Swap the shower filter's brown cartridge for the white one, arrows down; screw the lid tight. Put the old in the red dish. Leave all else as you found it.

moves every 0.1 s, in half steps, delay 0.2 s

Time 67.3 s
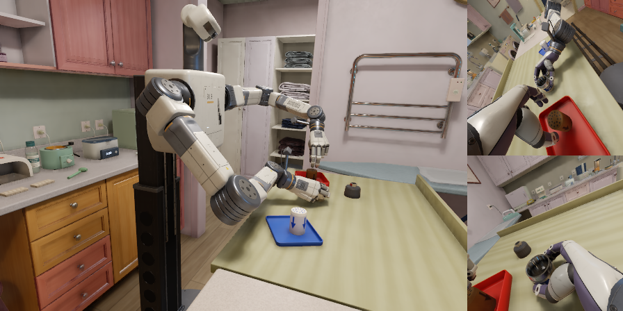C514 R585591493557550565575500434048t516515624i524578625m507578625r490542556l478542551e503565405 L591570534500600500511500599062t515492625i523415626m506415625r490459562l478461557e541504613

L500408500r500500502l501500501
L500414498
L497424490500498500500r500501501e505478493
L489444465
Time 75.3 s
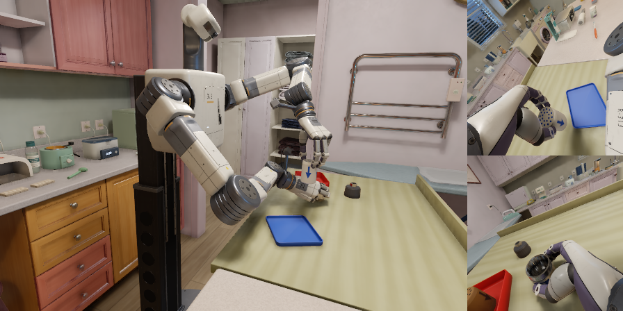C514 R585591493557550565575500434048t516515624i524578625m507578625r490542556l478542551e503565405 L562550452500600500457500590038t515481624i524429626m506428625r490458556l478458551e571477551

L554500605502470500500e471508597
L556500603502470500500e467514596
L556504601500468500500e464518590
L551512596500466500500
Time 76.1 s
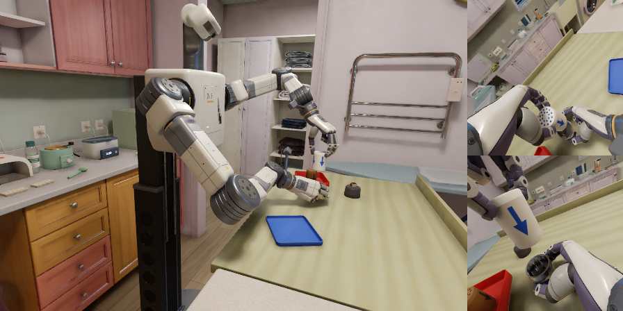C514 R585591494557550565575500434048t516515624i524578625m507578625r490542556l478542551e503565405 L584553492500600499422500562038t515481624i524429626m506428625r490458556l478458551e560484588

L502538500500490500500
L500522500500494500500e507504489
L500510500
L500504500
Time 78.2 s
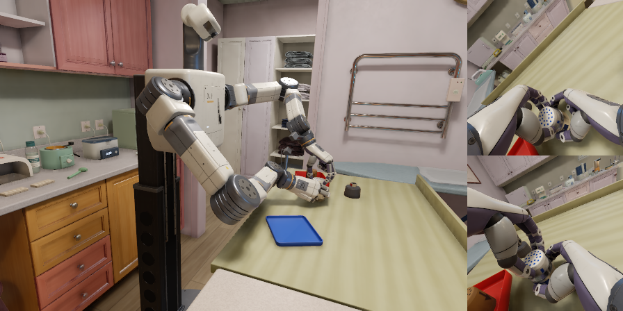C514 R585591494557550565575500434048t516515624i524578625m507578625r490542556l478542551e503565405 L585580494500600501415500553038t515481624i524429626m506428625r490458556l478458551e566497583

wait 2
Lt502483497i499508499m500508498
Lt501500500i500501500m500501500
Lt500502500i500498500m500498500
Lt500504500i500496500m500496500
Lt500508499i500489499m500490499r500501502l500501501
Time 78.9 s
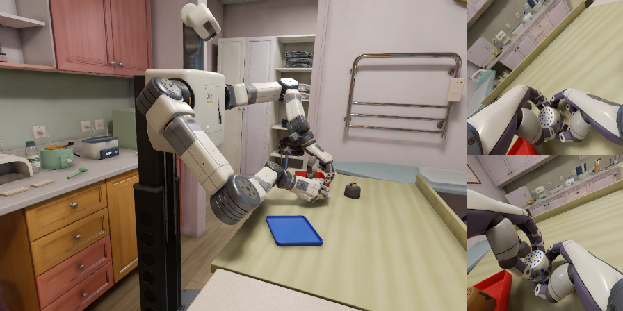C514 R585591494557550565575500434048t516515624i524578625m507578625r490542556l478542551e503565405 L585580494500600501415500553039t515482625i524428626m506428626r490458556l478458551e566497583

L502498500500498500500t500515499i500483499m500483499l501503503
L502482500500492500500t500510500i500487500m500487500r500501506l501502505
L502462502500484500500r500501504l500501503
L512450503500478500500i500499500m501499500l500500502
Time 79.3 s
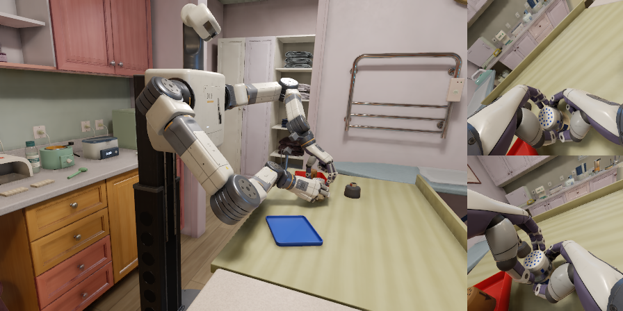C514 R585591494557550565575500434048t516515624i524578625m507578625r490542556l478542551e503565405 L585580494500600501415500552059t515491624i524417625m506417625r490459558l478460552e566497583

L525452508500474500500t500499500r500500502l500500502e497472492
L545466512500468500500
L558482519500462500500r500500502
L575494523500460500500r500500502l500500502
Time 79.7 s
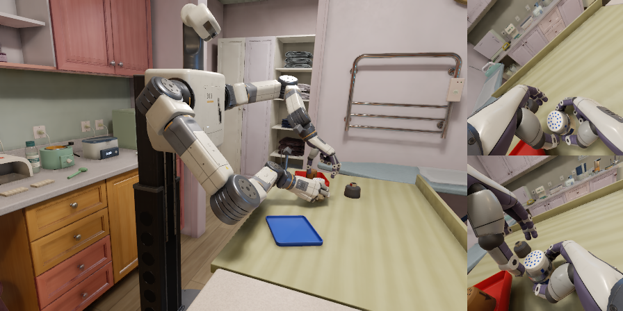C514 R585591494557550565575500434048t516515624i524578625m507578625r490542556l478542551e503565405 L588571494500600500408500540071t515496624i524411625m506411625r491460562l478461556e566493583

L587498526500460500500
L593500527500460500500r500500502e508500483
L591500527500460500500l501500501e510496477
L585502526500460498500e511496473
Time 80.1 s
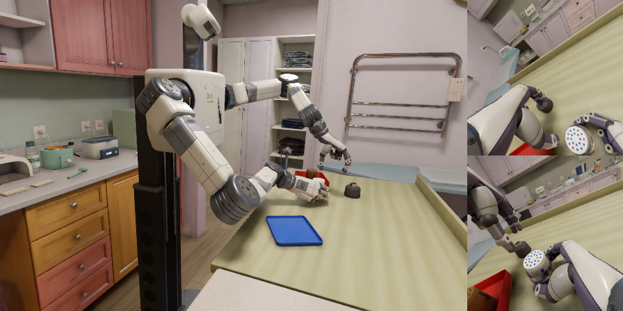C514 R585591494557550565575500434048t516515624i524578625m507578625r490542556l478542551e503565405 L602569499500600500401500514070t515496624i524411625m507411625r491460565l478461559e567492581

L574506521500462498500e513502471
L560518516500466500500
L546528514500472500500
L525536508500478500500
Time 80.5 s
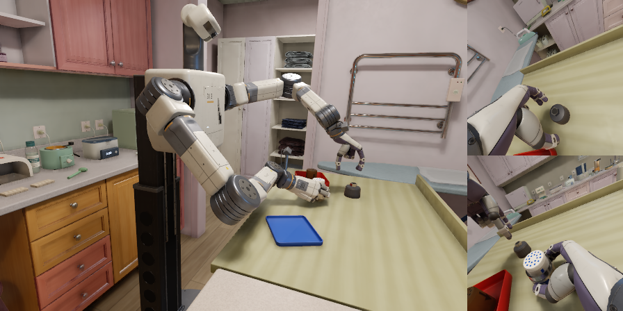C514 R585591494557550565575500434048t516515624i524578625m507578625r490542556l478542551e503565405 L618569504500600500401500487070t515496624i524411625m507411625r491460566l479461559e569492575

L510536503500484498500
L502526500502490498500
L500516500502494500500
hold
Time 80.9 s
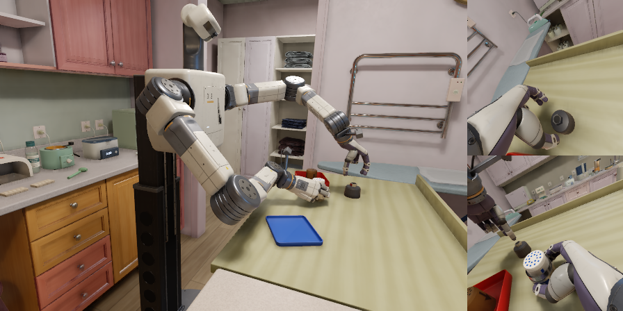C514 R585591494557550565575500434048t516515624i524578625m507578625r490542556l478542551e503565405 L625575505500600499404500471070t515496624i524411625m507411625r491460566l479461559e571496570

L500502500
hold
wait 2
L502516500
L502532498
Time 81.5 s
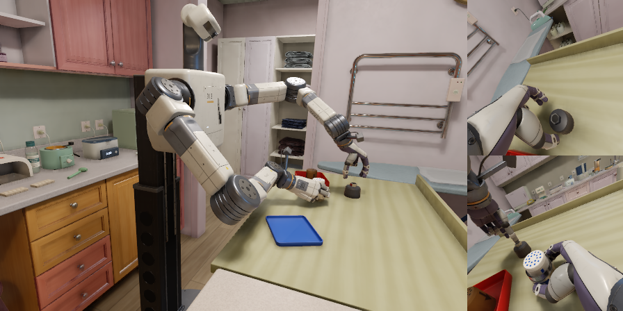C514 R585591494557550565575500434048t516515624i524578625m507578625r490542556l478542551e503565405 L624577506500600500405500468070t515496624i524411625m507411625r491460566l479461559e572497569

L502548498
L502550496
L502546498e506520483
L502536498e505510485
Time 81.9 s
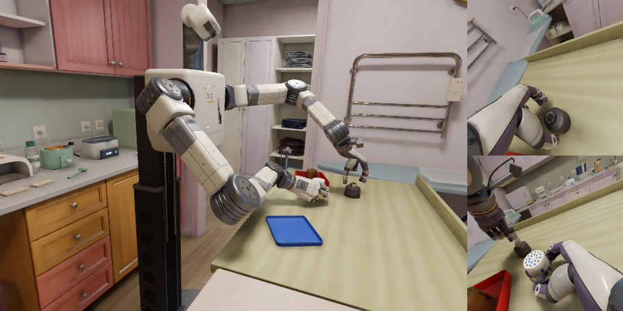C514 R585591494557550565575500434048t516515624i524578625m507578625r490542556l478542551e503565405 L625584505500600500405500468070t515496624i524411625m507411625r491460566l479461559e573500568

L502522498e503506490
L502512500e502506496
hold
hold
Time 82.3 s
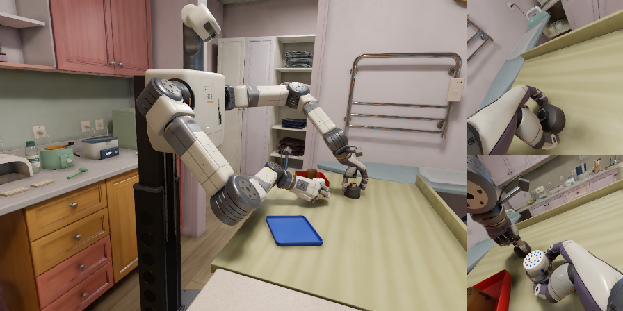C514 R585591494557550565575500434048t516515624i524578625m507578625r490542556l478542551e503565405 L625590505500600500405500468070t515496624i524411625m507411625r491460566l479461559e574503565

hold
Lt500494500i500505500m500505500
hold
Lt500495500i500505500m500505500
Lt500495500i500505500m500505500
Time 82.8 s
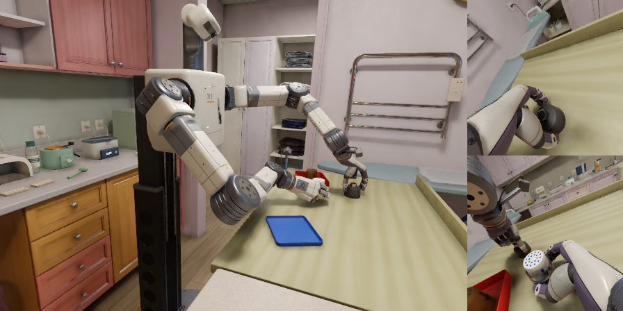C514 R585591494557550565575500434048t516515624i524578625m507578625r490542556l478542551e503565405 L625590505500600500405500468065t515493624i524413625m507413625r491460566l479461559e574503565

Rt502546483 Lt500495500i500505500m500505500
Li500505500m500505500
Lt500501500i500505500m500505500
Lt500499500i500501500m500501500
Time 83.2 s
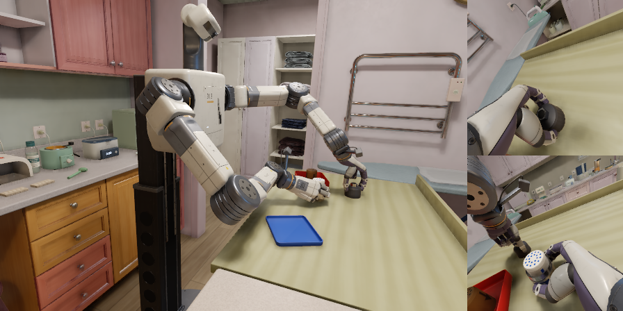C514 R585591494557550565575500434048t516515624i524578625m507578625r490542556l478542551e503565405 L625590505500600500405500468053t515488624i524419625m507419625r491460566l479461559e574503565

Lt501481497i499507499m500507498r499500499l500500499
Lt503462491i498515497m499514496r500500497l500500497
L500498500500498500500t504453484i498522495m499521493r500500497
L500482500500492500500t504455485m499522493r500500497l501500497
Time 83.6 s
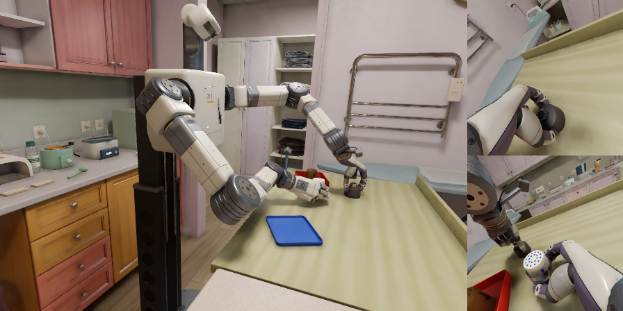C514 R585591494557550565575500434048t516515624i524578625m507578625r490542556l478542551e503565405 L625590505500600500405500468050t515486624i524421625m507421625r490460565l479461559e574503565

L500462498500486500500t504454484i498525494m500525492r500500497l501499498
L500436498500478500500r500500497l501499498
L500420500500474500500r500500497l500500498
L502412500500470500500e497460492
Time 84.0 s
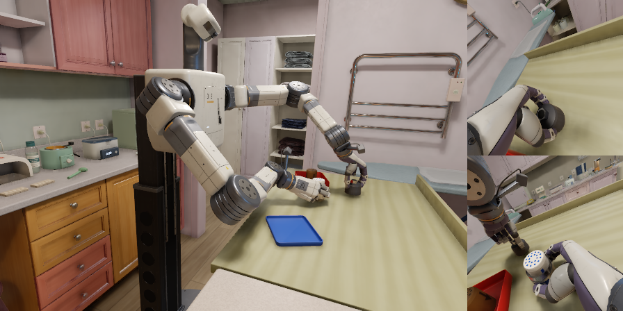C514 R585591494557550565575500434048t516515624i524578625m507578625r490542556l478542551e503565405 L625586505500600500408500462048t515485624i524422625m506421625r490460561l479460555e574502565

L498416498500470500500t505453482m499524492r500499497l500500498e497458488
L483434496500472500500e498466484
L467454491500474500500
L444474485500470500500t506454483r499499499l500499499
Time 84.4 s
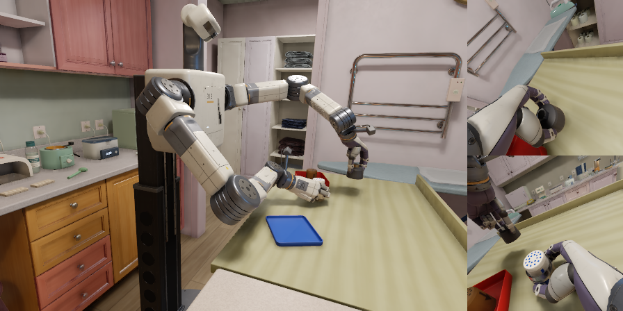C514 R585591494557550565575500434048t516515624i524578625m507578625r490542556l478542551e503565405 L624567505500600500419500442048t515485624i525423625m507421625r491459558l479460553e573493563

L426488479500466502500
L409496475500464502500
L401500473500462502500r500499499l500499499e506496461
L399502474500462502500e506494453
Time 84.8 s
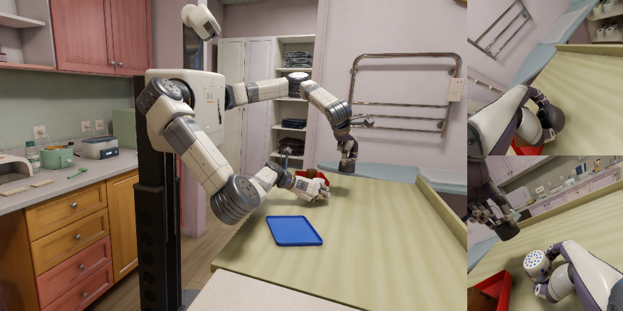C514 R585591494557550565575500434048t515515624i524578625m507578625r490542556l478542551e503565405 L612563501500600499431500427048t515485624i525422625m507421625r490458557l479459552e573491560

L403502473500462500500e503482445
L419506478502468500500e501484450
L436512482500474502500e498480458
L463520490500482502500e499490470
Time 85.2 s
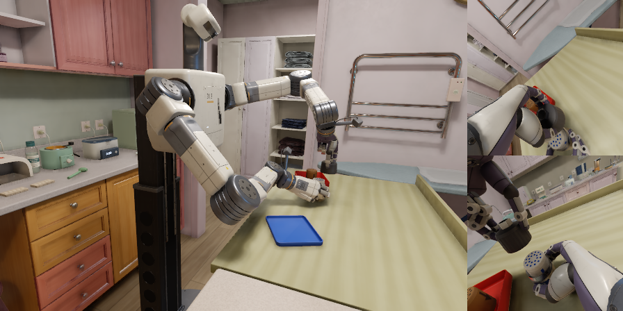C514 R585591494557550565575500434048t515515624i524578625m507578625r490542556l478542551e503565405 L592564496501600500452500412048t515485624i525422625m507421625r490458556l478458551e574489552

L483522496500488502500e500496480
L496518500500492502500e501500488
L500510500
L500504500
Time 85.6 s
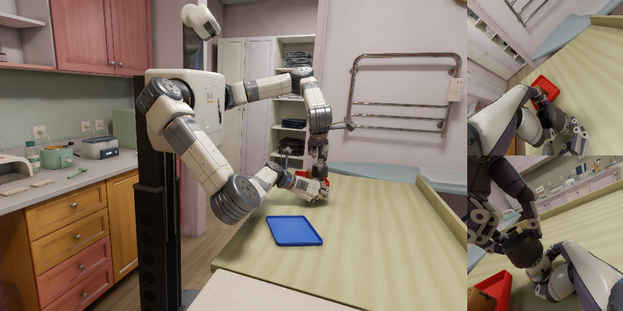C514 R585591494557550565575500434048t515515624i524578625m507578625r490542556l478542551e503565405 L585567494501600500463500407048t515485624i525422625m507421625r490458556l478458551e574487545

hold
hold
hold
L502510500
L502520500
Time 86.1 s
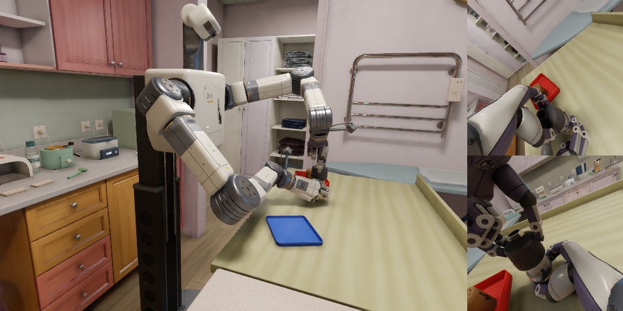C514 R585591494557550565575500434048t515515624i524578625m507578625r490542556l478542551e503565405 L585568494500600500464500407048t515485624i525422625m507421625r490458556l478458551e574487545

L502528500
L502528498
L502528500
L500524500
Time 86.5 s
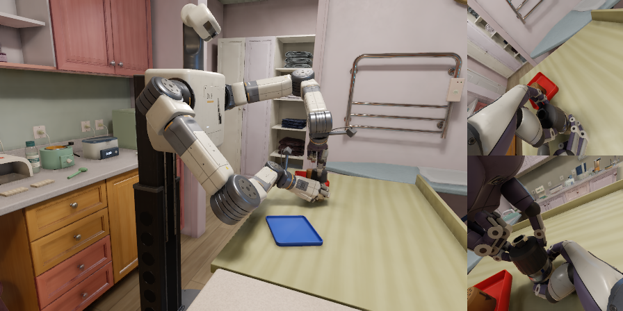C514 R585591494557550565575500434048t515515624i524578625m507578625r490542556l478542551e503565405 L586573494500600500464500407048t515485624i525422625m507421625r490458556l478458551e575490544

L500518500
L500516500500506500500
L500512500500544500500
L500504500500584500500e495476531
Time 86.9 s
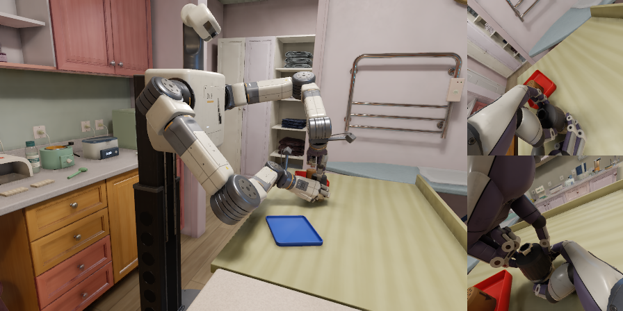C514 R585591494557550565575500434048t515515624i524578625m507578625r490542556l478542551e503565405 L586576494500600500464500407048t515485624i525422625m507421625r490458556l478458551e575492543

L500504502500610500500
L500504502500616500500e492494579
L500504502500616500500
L500504502500616500500e481522616
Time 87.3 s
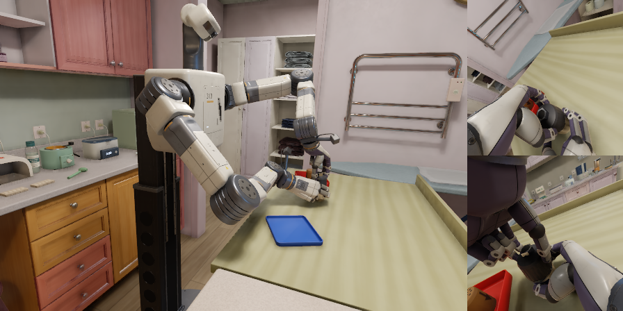C514 R585591494557550565575500434048t515515624i524578625m507578625r490542556l478542551e503565405 L585577494500600500414500449048t516485624i524422625m507421625r490458556l478458551e574489553

L500504502500616500500e470536631
L500504502500616500500e461546632
L500504502500616500500
L500504504498612500500
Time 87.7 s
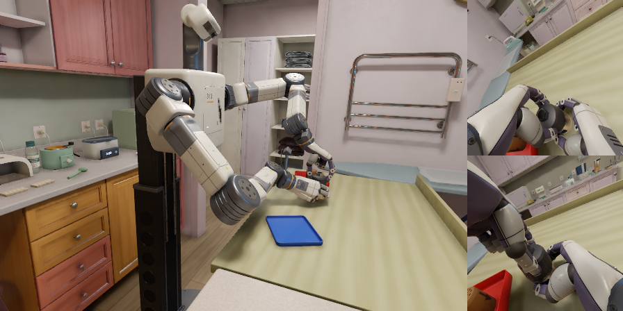C514 R585591494557550565575500434048t515515624i524578625m507578625r490542556l478542551e503565405 L585577494499600500401499516048t516485624i525422625m507422625r490458556l478458551e571492570

L500504504498598500500
L502504502498582500500
L502504502500570500500
Rt504546483 L502504502500562500500
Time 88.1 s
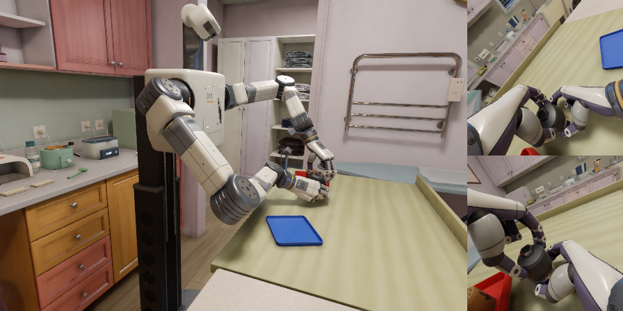C514 R585591494557550565575500434048t515515624i524578625m507578625r490542556l478542551e503565405 L585577494500600501437500577048t516485624i525422625m507421625r490458556l478458551e563494588

L502504502500552500500
L504504502500546500500e502506500
L504504502500544500500
L504504502498546502500e500564524
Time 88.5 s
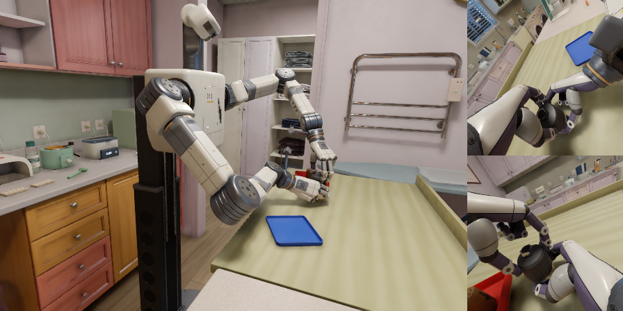C514 R585591494557550565575500434048t516515624i524578625m507578625r490542556l478542551e503565405 L585577494501600501472499596048t516485624i525422625m507422625r490458556l478458551e562486586

L504504502500554502500e505578514
L504504502500572502500e509590505
L504504502500588500500e518580482
L504504502498600502500t502454483m499523493r500499500
